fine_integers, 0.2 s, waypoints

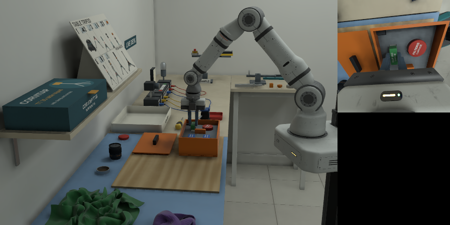R 491 -285 102, 0 0 -100, -95 32 0, 19. Base. Camera 923 1564 743, -16 -94 -29, -98 17 -2
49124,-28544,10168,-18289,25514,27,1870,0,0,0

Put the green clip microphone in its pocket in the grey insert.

49133,-28540,9646,-18286,25518,-53,0,6,0,-3
